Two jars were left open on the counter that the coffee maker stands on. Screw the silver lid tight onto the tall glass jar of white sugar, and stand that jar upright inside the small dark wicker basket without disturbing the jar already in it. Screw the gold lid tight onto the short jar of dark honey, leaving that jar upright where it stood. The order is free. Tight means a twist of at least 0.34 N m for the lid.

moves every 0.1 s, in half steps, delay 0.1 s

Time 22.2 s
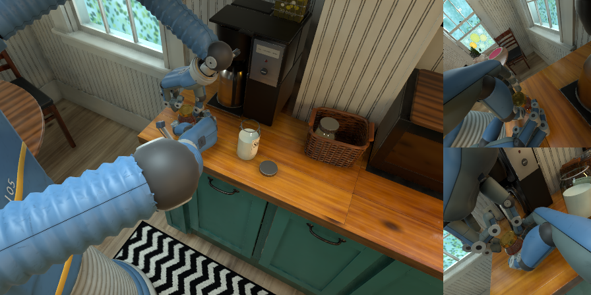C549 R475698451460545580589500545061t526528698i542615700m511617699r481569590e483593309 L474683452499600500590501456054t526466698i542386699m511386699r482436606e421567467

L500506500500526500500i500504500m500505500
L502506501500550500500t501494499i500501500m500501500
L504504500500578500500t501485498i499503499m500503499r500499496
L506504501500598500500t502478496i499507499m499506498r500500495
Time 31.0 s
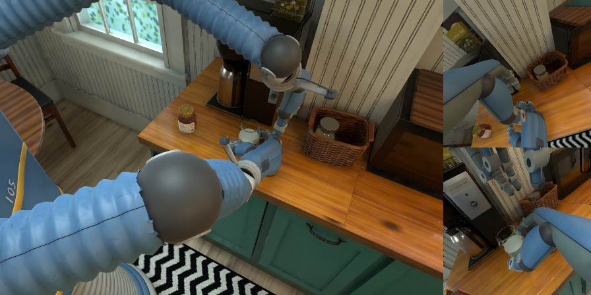C549 R531691419475553581596500529071t527524698i542621700m511621699r481565607e491578290 L553649406499600500460500408076t526476698i542374700m511374700r482435606e445557422

Rt500507500i500496500m500498500r500500499
R499494497t501519498i499489499m500493498r500500495
R492488498t502529496i499485498m500488497
R473482505t502529495i499485497m500486496r500500495
R445480513502500501500t503531494i499483497m500484496r500500495
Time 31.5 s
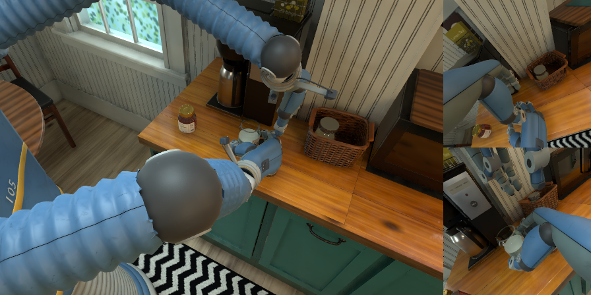C549 R531690419475553581596500529067t525527698i542620700m511621699r481565602e491577290 L553649406499600500460500408076t526476698i542374700m511374700r482435606e445557422

R413484522t504531494e465454554
R392490525r500501496e459458565 L499502497
R391496527r500501496e459468567 L503514499502500505500
R404502522e461476561 L508530502502500514500
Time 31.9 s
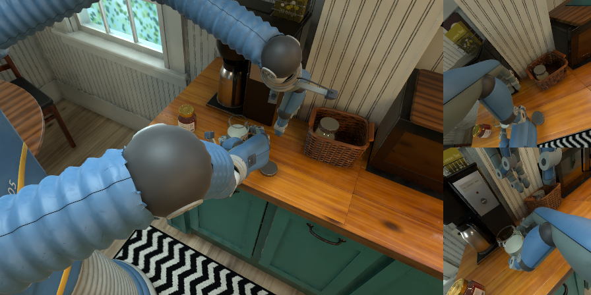C549 R519688423476553582596500528066t525527698i542619700m511620699r482565597e486570297 L553649406499600500460500408076t526476698i542374700m511374700r482435606e445557422

R429508517t505531494r500501496e470490548 L516556503506500525500
R453512510e482502533 L524580505507502532500
R476512504r500502497 L523606502507502532500
R488512501 L519624503507502526500
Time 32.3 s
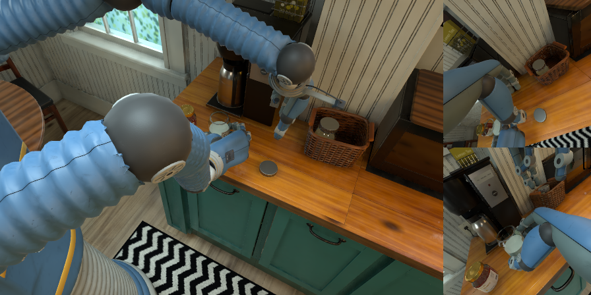C549 R505689426477553581596500528066t526527698i542619700m511620699r481567592e481568305 L554656407486599501460496408076t526476698i542374700m511374700r482435606e451566413

L503632495505502507500
L485628486503500488500
L468608478501498471500
L456590472496498462500
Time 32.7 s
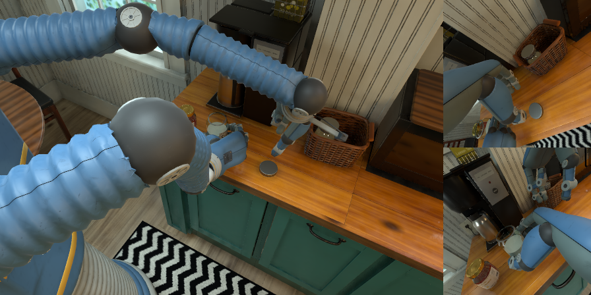C549 R504691427475553581596500529066t526527698i542619700m511620699r481568591e482569306 L555677407476597503460493408076t526476698i542374700m511374700r482435606e456583405

L460570472493498463500
L470554479493498472500
L485536486493498483500
hold
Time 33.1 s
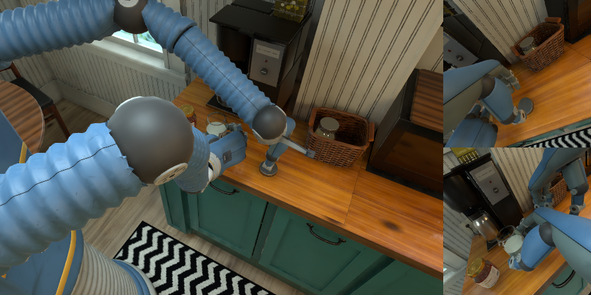C549 R503691427475553581596500529066t526527698i542619700m511620699r481568591e482569305 L549691403497600502460501408076t526476698i542374700m511374700r482435606e452578418

L501508498
hold
L500502500
hold
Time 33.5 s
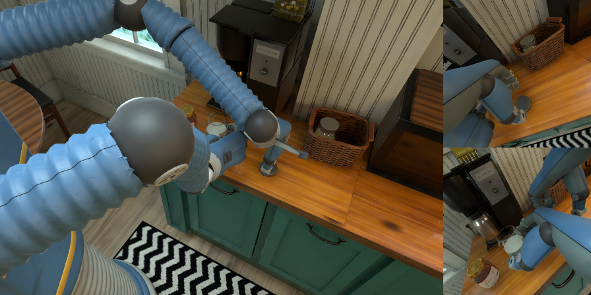C549 R503691427475553581596500529066t526527698i542619700m511620699r481568591e482569305 L549693402501600500461500408076t526476698i542374700m511374700r482435606e452578420

Rt505531494m499485496r500501499
hold
L501512498t500499500i500501500m500501500
L501530498502500501500
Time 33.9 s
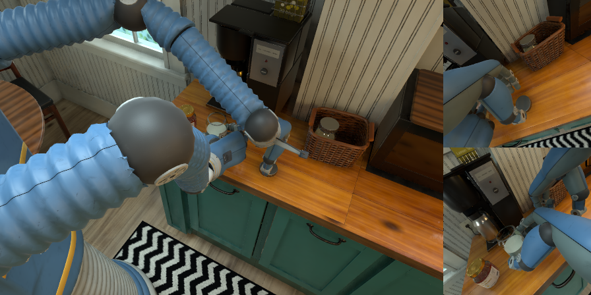C549 R503691427475553581596500529066t527527698i542619700m511620699r481569590e482569305 L549693402500600500461500408076t526476698i542374700m511374700r482435606e452578420

L499546497
L499552497
L501546498
L501534498
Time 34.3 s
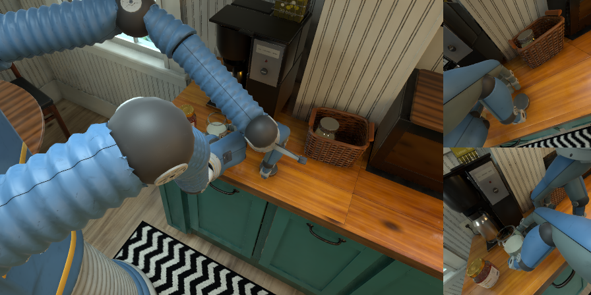C549 R503691427475553581596500529066t527527698i542619700m511620699r481569590e482569305 L549699402499600500461500408075t527476698i542375700m511375699r482435606e453582419

L499524497
hold
L499508497
hold
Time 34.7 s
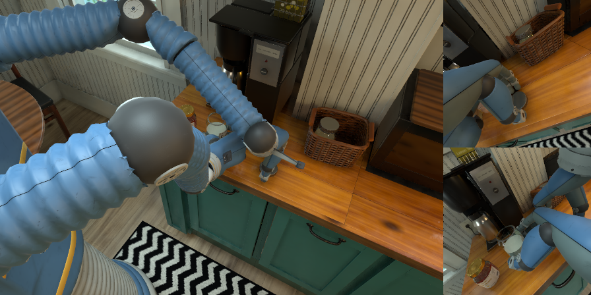C549 R503691427475553581596500529066t527527698i542619700m511620699r481569590e482569305 L549703403500600500461500408074t526476698i542375700m511375699r482435606e453585418

hold
L499504497
L499502497t500496500i500504500m500504500
Lt500495500i500505500m500505500
L501500498m500505500
Lt500496500i500505500m500505500
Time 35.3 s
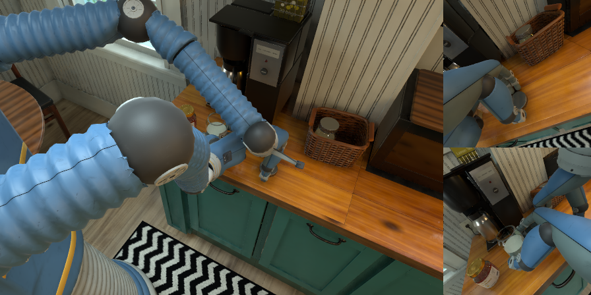C549 R503691427475553581596500529066t527527698i542619700m511620699r481569590e482569305 L549703402500600500461500408069t527473698i542378700m511378699r482435606e453585419

Lt500496500i500505500m500505500
Li500505500m500505500
Lt500496500i500505500m500505500
Lt500501500i500505500m500499500
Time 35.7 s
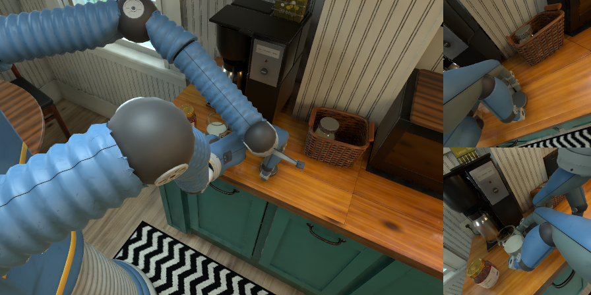C549 R503691427475553581596500529066t527527698i542619700m511620699r481569590e482569305 L549703403500600500461500408060t527469698i542384700m511384700r482435606e453585419

L499502497t500498500i500501500m500501500
Lt500495499i500501499m500502499r500500497
Lt500493499i500501499r500500495
Lt500493499i500503499m500503499
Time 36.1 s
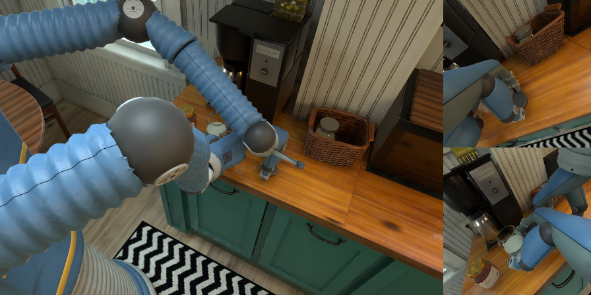C549 R503691427475553581596500529066t527527698i542619700m511620699r481569590e482569305 L549703402500600500461500408058t527470698i542386700m511385700r482435606e453585419

Lr500500495
Lr500500495
hold
Lr500499496
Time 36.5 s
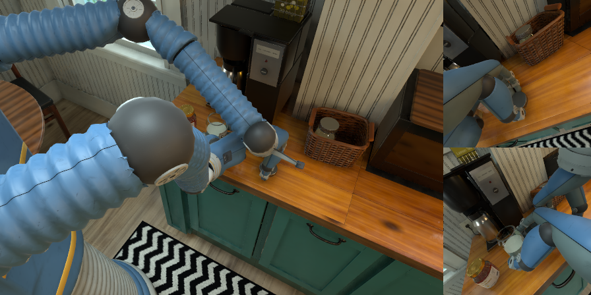C549 R503691427475553581596500529066t527527698i542619700m511620699r481569590e482569305 L549703403500600500461500408057t526469698i542386699m511385699r482435599e453585419

Lr500499496
L501494498
L501482498r500499497
L501456498
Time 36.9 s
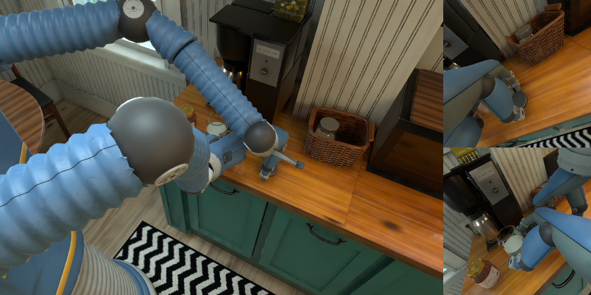C549 R503691427475553581596500529066t527527698i542619700m511620699r481569590e482569305 L549703403500600500461500408057t526469698i542386699m511385699r482434594e453585419

L502424496500496500500t501494500i499503500r500498498
L499396497500492500500
L498380499499486502500
L488376507501482503500
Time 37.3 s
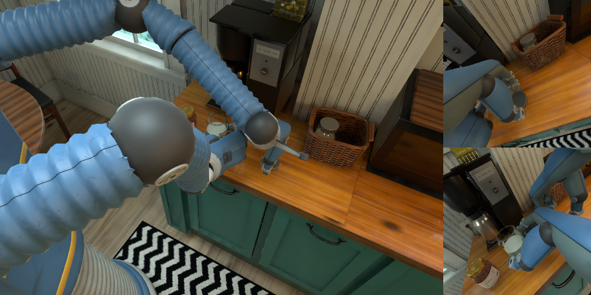C549 R503691427475553581596500529066t527527698i542619700m511620699r481569590e482569305 L549692403501600500463500407057t527468698i542386700m511385699r482432592e452578420

L474378516501478503500
L458384526501476503500
L446390534499474502500
L432402543499472502500
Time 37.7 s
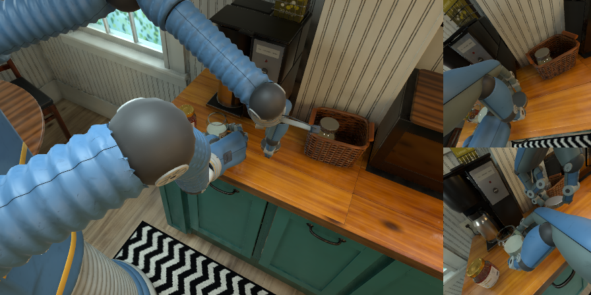C549 R503691427475553581596500529066t527527698i542619700m511620699r481569590e482569305 L545671405501600500474501403057t527468698i542386700m511385699r482432591e448565422

L419416547500470504500
L406436552500470504500
L396458554499472506500
L389478555499474506500
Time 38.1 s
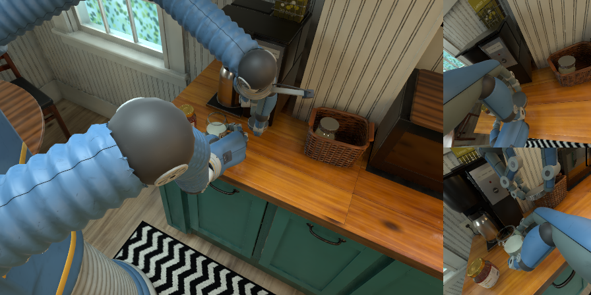C549 R503691427475553581596500529066t527527698i542619700m511620699r481569590e482570305 L532656413502600500491500400057t527468698i542386700m511385699r482432591e441553430

L384494555499476506500e438476586
L388508552501478507500
L396518549501480507500
L419528538501486507500
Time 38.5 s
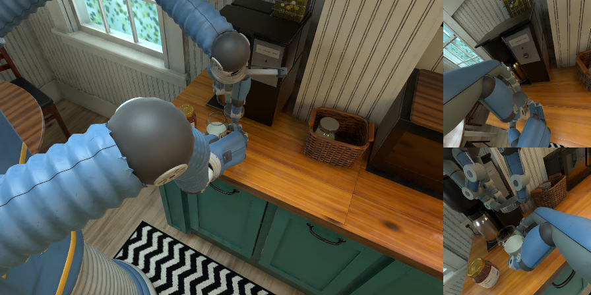C549 R503691427475553581596500529066t527527698i542619700m511620699r481569590e482570305 L513653423503600500505500400057t527468698i542386700m511385699r482432591e431547443

R504500497 L452532521499490506500
L481530506
hold
hold
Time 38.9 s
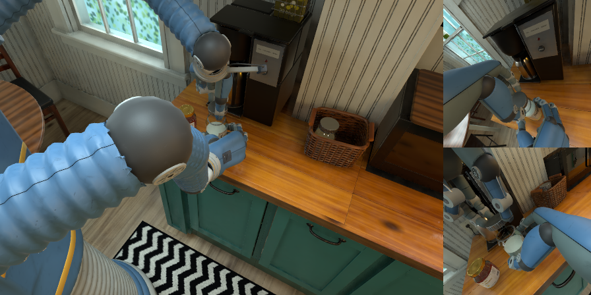C549 R503690427475553581596500529066t527527698i542619700m511620699r481569590e482569305 L502657428502600500511499401057t527468698i542386700m511385699r482432591e427547449

hold
hold
L501502498502500501500
L501502498
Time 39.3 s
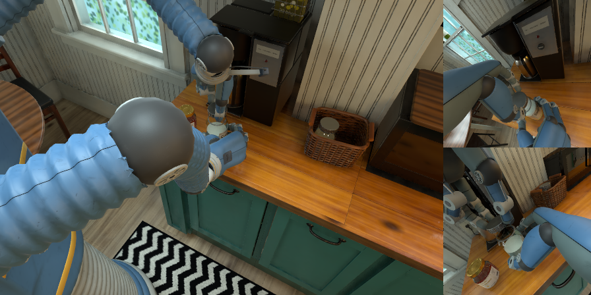C549 R503691427475553581596500529066t527527698i542619700m511620699r481569590e482569305 L502658428500600500512500401057t527468698i542386700m511385699r482432591e427548449

hold
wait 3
L504502497
hold
hold
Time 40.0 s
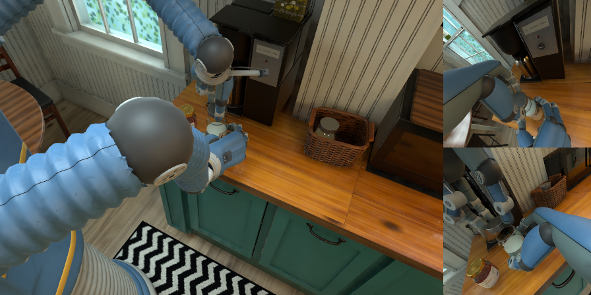C549 R503691427475553581596500529066t527527698i542619700m511620699r481569590e482569305 L502658428500600501512501401057t527468698i542386700m511385699r482432591e428548448

hold
hold
L504516495504476502500t501492498i500504499m500504499
L507528495506454505500t501491498i500505499r500499499
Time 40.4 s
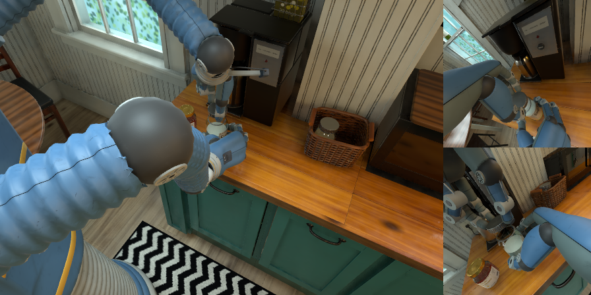C549 R503691427475553581596500529066t527527698i542619700m511620699r481569590e482569305 L503658428500600501512501401057t527468698i542386700m511385699r482432591e428548448

L510532494508440506500t501490498m500505499
L509524495507442504500e542520450
L504516497506446501500e525508463
L499508502504452500500e516506477
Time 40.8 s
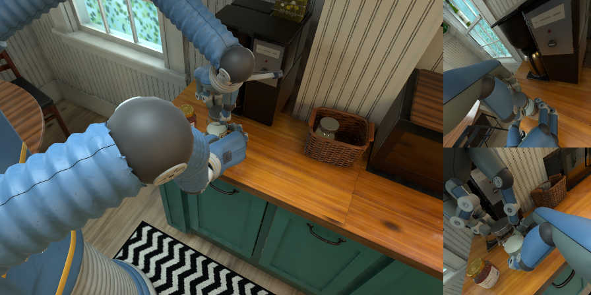C549 R503691427475553581596500529066t527527698i542619700m511620699r481569590e482569305 L503662428496600503541505409056t527468698i542386700m511386699r482431591e436554439

L496504503503454499500e510504485
L496502503501456498500e508498484
L497502501502456496500
L498500499502456496500
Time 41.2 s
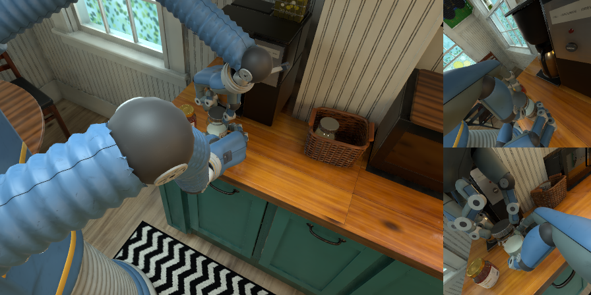C549 R503691427475553581596500529066t527527698i542619700m511620699r481569590e482569305 L503663428495600504566506425056t527468698i542386700m511386699r482431590e440555433

Rt503531494i498483497m500486497 L497502501500456496500
L498504504498456495500
L498506504495460493500
L499508502495468493500
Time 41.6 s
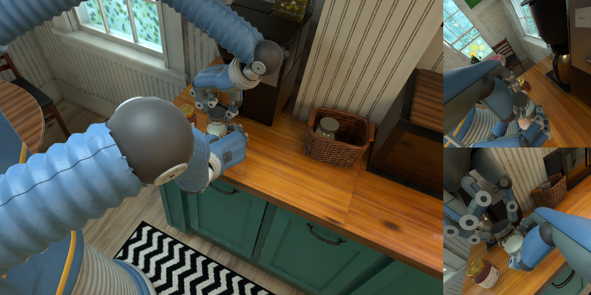C549 R503691427475553581596500529066t527527698i542619700m511620699r481569590e482569305 L502663428497600503584504445056t527468698i542386700m511386699r482431590e441557432

L501506498495478496500
L503506495496486498500
hold
L504504497
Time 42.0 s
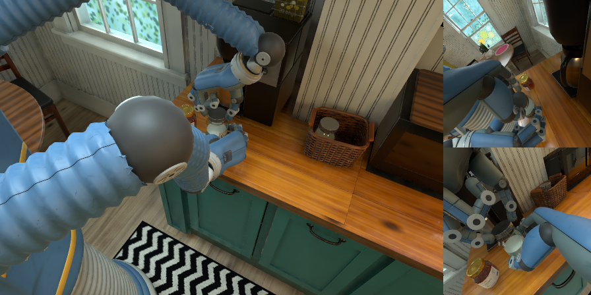C549 R503691427475553581596500529066t527527698i542619700m511620699r481569590e482569305 L502664428500600500592500460056t527468698i542386700m511386699r482431590e441559435

hold
hold
hold
hold
hold
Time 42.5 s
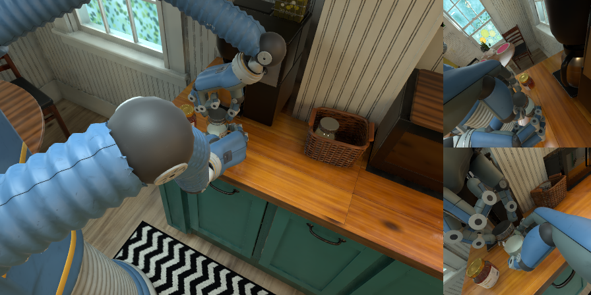C549 R503691427475553581596501529066t527527698i542619700m511620699r481569590e482569305 L503664428500600499592500461056t527468698i542386700m511386699r482431590e441559435

L501506498501496498500
L501508498
L501508498500518500500
L503506499500546500500
L503506499500580500500
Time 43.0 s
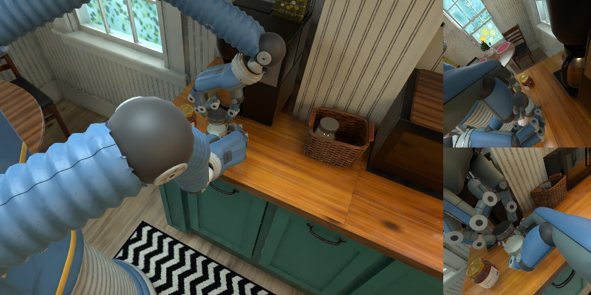C549 R503691427475553581596501529066t527527698i542620700m511620699r481569590e482569305 L502665428500600500592500460056t527468698i542386700m511386699r482431590e441559435

L503506499501604498500
L501506498501618498500
L502506496503622499500
L502506496502622501500
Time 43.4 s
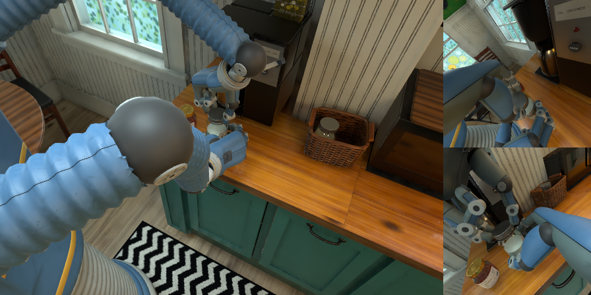C549 R503691427475553581596501529066t527527698i542620700m511620699r481569590e482569305 L503665429501600499557499418056t527468698i542386699m511386699r482431590e436551437

L502506496502622501500
L502506496500622500500
L502506496500622500500
L499506497500622500500
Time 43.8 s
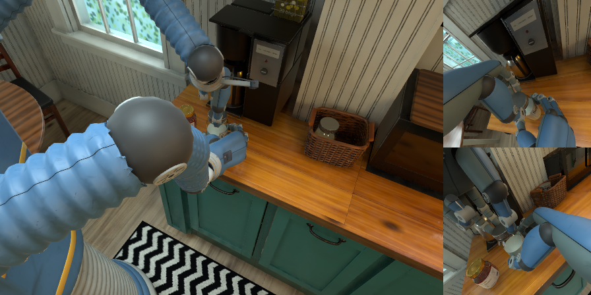C549 R503691427475553581596501529066t527527698i542620700m511620700r481569590e482569305 L503665429500600500487500401056t527468698i542386699m511386699r482431590e425542447

L500506496500622500500
L500506496498618499500
L500506496499614497500
L501506498499598497500e390536598
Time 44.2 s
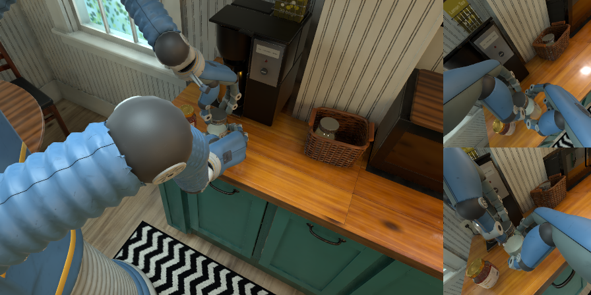C549 R503691427475553581596500529066t527527698i542620700m511620700r481569590e482569305 L503665428499600500424499435056t527469698i542387699m511386699r482431590e407540464

L501504498497580496500t501491500m500503500
L503504499497554496500t500496500i500502500m500501500
L504502500497532496500t500501500i500499500m500499500
Lt500502500i500498500m500498500
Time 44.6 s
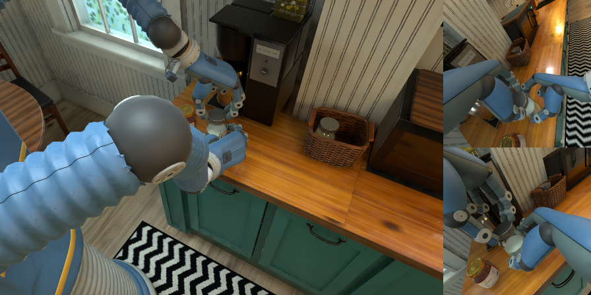C549 R503691427475553581596500529066t527527698i542620700m511620700r481569590e482569305 L503665428499600500402499482057t528469698i542386700m511386699r482431590e395543475

Lt500503500i500497500m500497500
Lt499503500i500496500m500496500
L504504497500500500500
L504502497
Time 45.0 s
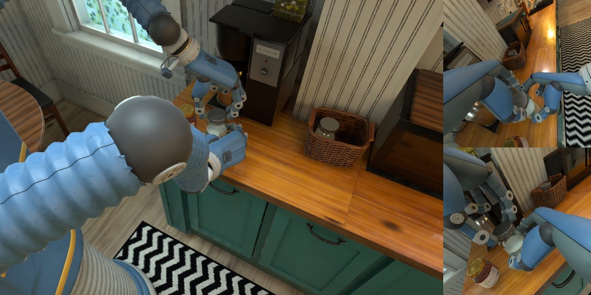C549 R503690427475553581596500529066t527527698i542620700m511620700r481569590e482569305 L503665428500600500401500488063t528472698i542383700m511383699r482431590e393544476

Lt500500499i500498500m500497500r500502504
Lt500498500i500498500r500503509
L503504499500492500500t499498500r500504510
L503506499500474500500i500499500r500501509
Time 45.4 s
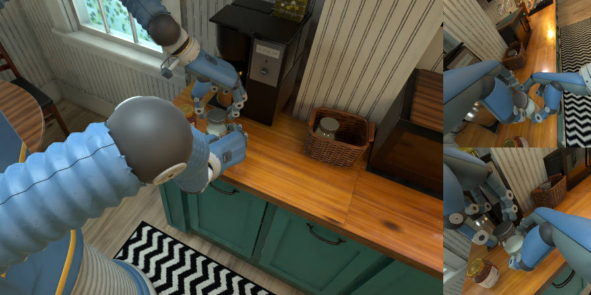C549 R503690427475553581596500529066t527527698i542620700m511620700r481569590e482569305 L503665428500600500401500488067t527473698i542380700m511380699r482433595e393544476

L501506498500450500500r500501506
L502506496500424500500
L502506496501404503500
L504508497501390503500e591482422
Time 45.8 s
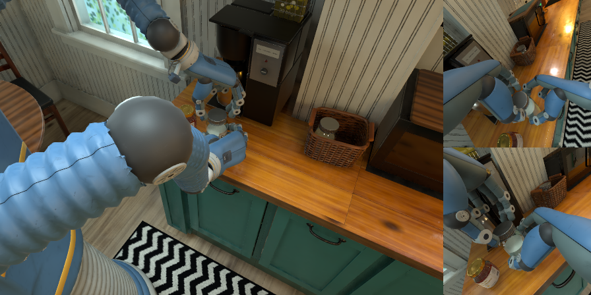C549 R503690427475553581596500529066t527527698i542620700m511620700r481569590e482569305 L503665429501600499407500463067t526472698i542379700m511379699r482435604e398543473

L505506498503382504500e602492410
L504506497503378504500
L501504498503376504500t501499500
L501504498503378504500
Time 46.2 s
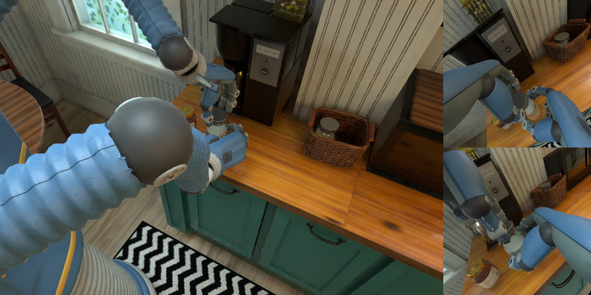C549 R503690427475553581596501529066t527527698i542620700m511620700r481569590e482570305 L503666429501600498452499412068t526473698i542379700m511379699r482435605e415541457

L502504496503378504500
L500504496502378505500t501498500
L500504496502378505500t501498500
L500504496500378504500
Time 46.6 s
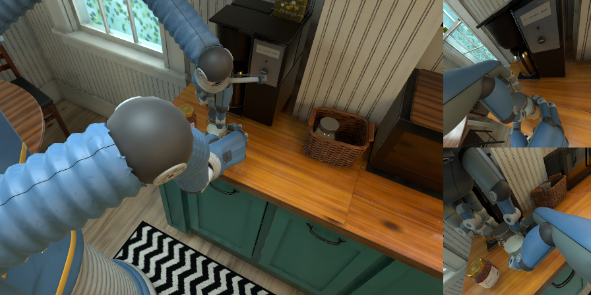C549 R503691427475553581596500529066t527527698i542620700m511620700r481569590e482569305 L503666429502600499524499403068t526473698i542379700m511379699r482435605e431546442

L502504496501382503500i500504500m500504500r500500502
L502504496499398502500t500499500i500505500m500505500
L502502496500422500500t499500500i500505500m500505500
L499502497i500505500m500505500
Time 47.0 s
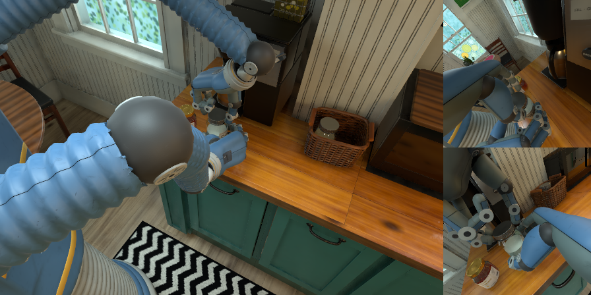C549 R503691427475553581596500529066t527527698i542620700m511620700r481569590e481569305 L503666429500600500582500443063t527471698i542382700m511382699r482435606e440557435

L496502498500492500500i500505500m500505500
L496504498500524500500i500505500m501500500
L500504500500548500500i500505500m500499500
L500504500500578500500t501494499i499501499m500502499
